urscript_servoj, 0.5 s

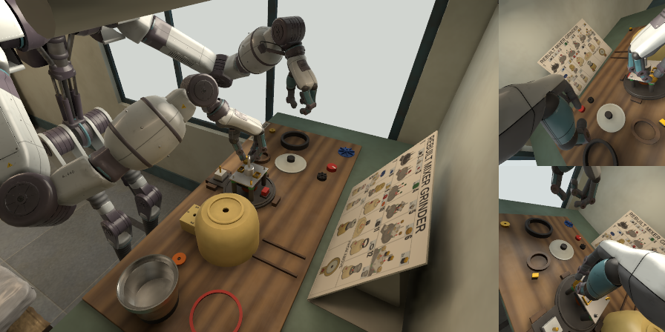R joints 65 22 -56 109 35 -83 34, 665 84 125, 0 1 -100, 86 51 0, 5, tips 21 45 154, 33 70 155, 9 71 154. L joints 53 39 -15 102 54 -87 -5, 740 303 196, 0 0 -100, -87 50 1, 13, tips 24 -35 133, 26 -82 136, 9 -55 92. Torso joints 518. Base. Camera 1026 -507 629, -40 67 -62, 87 50 -2
servoj([1.1430, 0.3889, -0.9768, 1.9056, 0.6023, -1.4400, 0.5889]) # right
rq_move(244) # right
set_thumb([0.021, 0.045, 0.154]) # right
set_index([0.033, 0.070, 0.155]) # right
set_middle([0.009, 0.071, 0.154]) # right
servoj([0.9297, 0.6760, -0.2621, 1.7842, 0.9481, -1.5255, -0.0913]) # left
rq_move(226) # left
set_thumb([0.024, -0.035, 0.133]) # left
set_index([0.026, -0.082, 0.136]) # left
set_middle([0.009, -0.055, 0.092]) # left
set_torso([0.518])
set_base([0.000, 0.000, 0.0000])

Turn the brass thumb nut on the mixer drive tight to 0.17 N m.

servoj([1.1287, 0.2984, -1.0119, 1.9161, 0.3300, -1.7112, 1.0131]) # right
set_thumb([0.021, 0.045, 0.153]) # right
set_index([0.033, 0.071, 0.155]) # right
set_middle([0.010, 0.072, 0.156]) # right
servoj([0.9333, 0.6760, -0.2620, 1.7851, 0.9481, -1.5272, -0.0906]) # left
set_thumb([0.024, -0.034, 0.133]) # left
set_index([0.026, -0.083, 0.135]) # left
set_middle([0.009, -0.055, 0.093]) # left
